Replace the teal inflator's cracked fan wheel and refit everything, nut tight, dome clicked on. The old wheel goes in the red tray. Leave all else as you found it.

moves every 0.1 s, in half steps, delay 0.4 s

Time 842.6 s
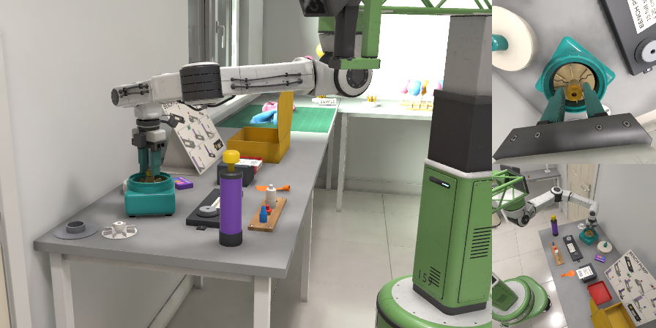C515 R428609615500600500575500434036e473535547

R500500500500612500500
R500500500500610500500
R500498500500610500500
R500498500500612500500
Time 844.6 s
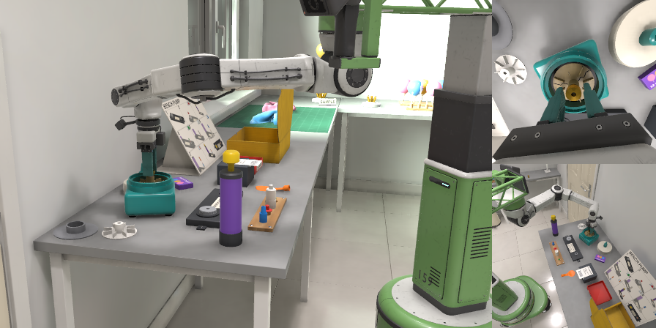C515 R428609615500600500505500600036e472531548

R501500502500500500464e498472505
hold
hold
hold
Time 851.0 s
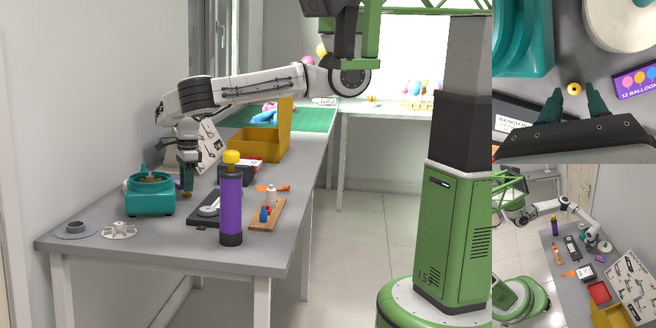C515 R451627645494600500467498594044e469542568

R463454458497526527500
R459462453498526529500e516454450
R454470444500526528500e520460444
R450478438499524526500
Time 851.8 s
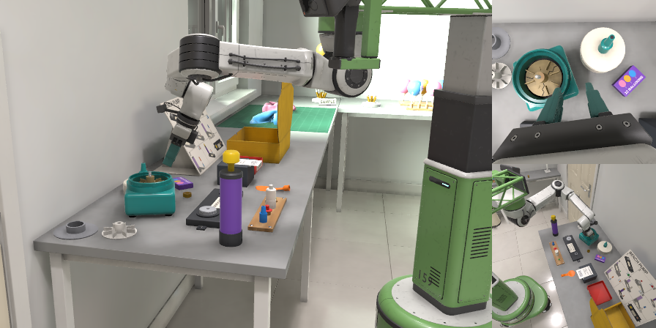C515 R439604632458591506504495600044e472519550

R490502484499508509500
R496500495
R500500500500500500500
hold
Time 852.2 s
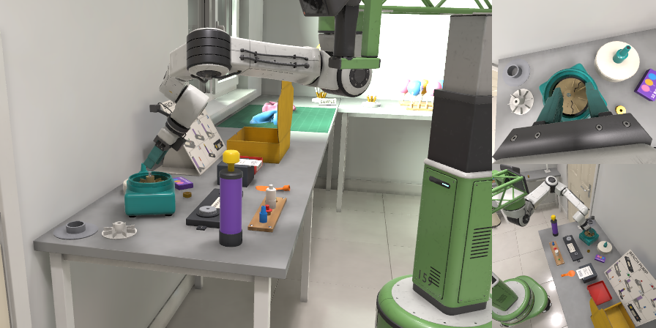C515 R427602617443581515523499597044e478517537

hold
hold
R500520500
R500540500
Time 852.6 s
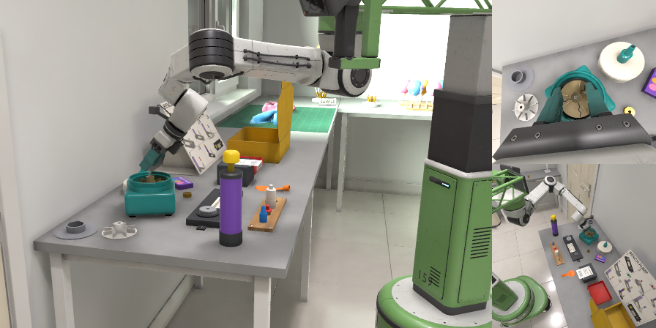C515 R426603615440579516527500596044e479517535

R500542500
R500532500
R500518500
hold
hold
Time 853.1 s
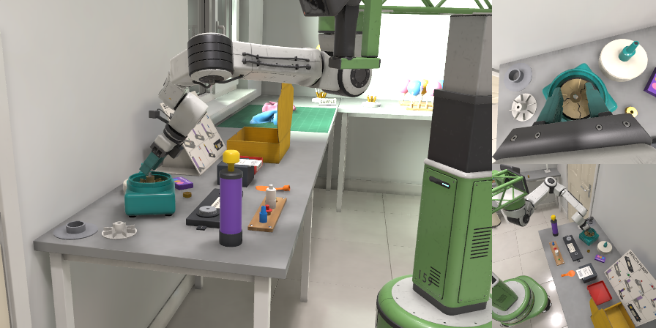C515 R426607615441579516526500596044e478520535

R500498500500500500460
R500498500500500500460
R500498500500500500460
hold
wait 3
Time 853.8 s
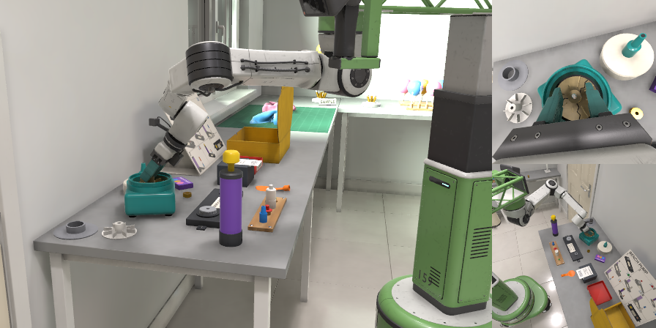C515 R426611615441579516526500596044e478524536

hold
R500500500500500500462
hold
hold
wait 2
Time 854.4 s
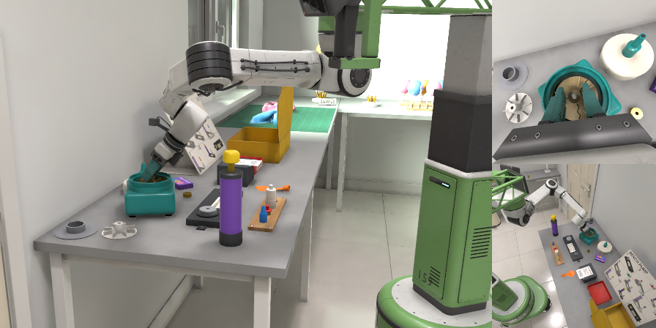C515 R425611615441579516526500596029e478523536

hold
R502478499
R502454499e504460501
R501440502
R503440508
R515454529500502500500
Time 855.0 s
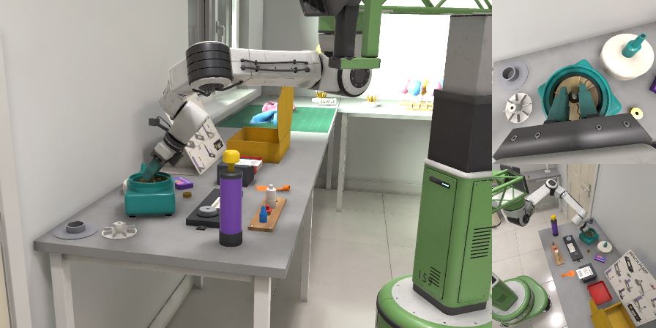C515 R425611615441579516526500596022e478523536

R531470555500506500500
R543484578500508500500
R551490592500508500500
R553496598500510500500
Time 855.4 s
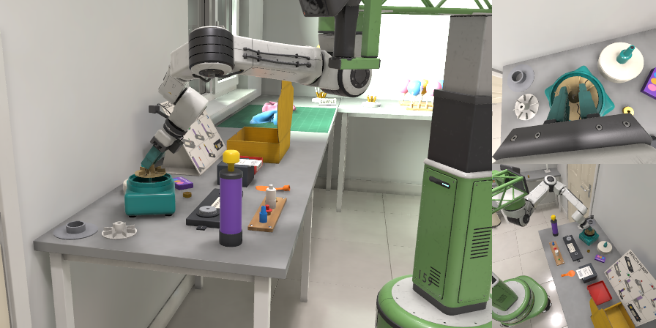C515 R426600615441579516526500596022e479515535

R553496598500510500500
R553498598500508500500e476504585
R555500597500508500500
R555502597500508500500
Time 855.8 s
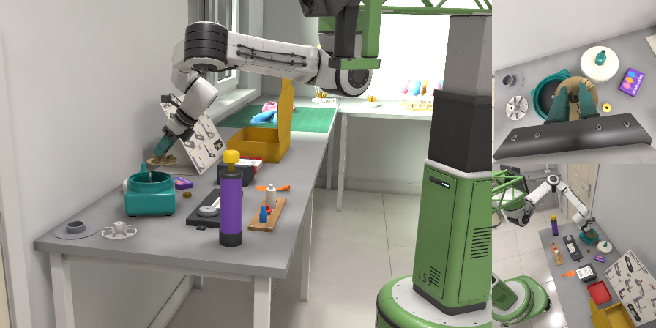C515 R434596631442579519531500595022e475513545

R555502597500508500500
R553502598500508500500
R552502596500510500500
R554504595500510500500e505512596
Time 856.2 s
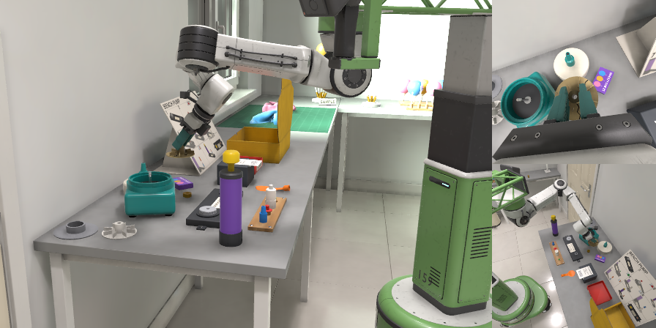C515 R444596649443579523537500593022e470515563

R554504595503510501500
R554506595503508501500
R552508596500508500500
R553510598500510500500
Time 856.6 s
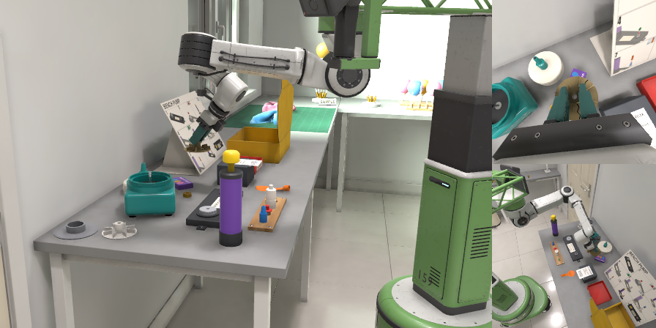C515 R457596673445579526543500590022e468519583

R554514595500510500500
R554516595500510500500e536518587
R552520596502510499500e540518587
R551526594502510499500e542528580
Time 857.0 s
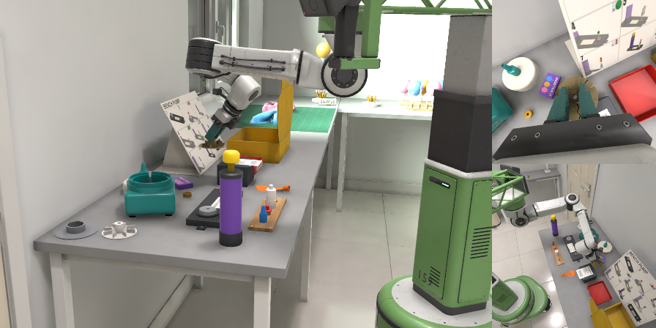C515 R468598694446579530549500587022e471523604

R550534590500512500500
R547546583501512502500
R541554570503510501500
R527554545502508499500
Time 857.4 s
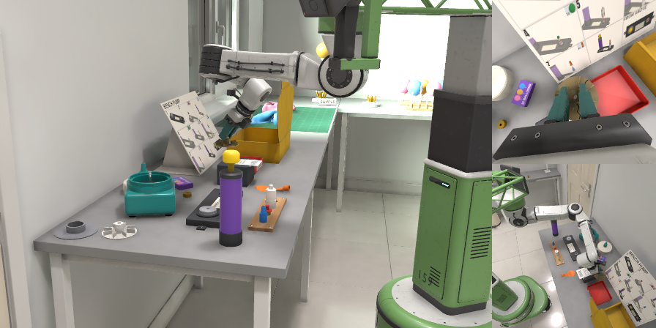C515 R480602714449579534555500583022e479528623

R512544521500506500500
R502526506500504500500
hold
hold
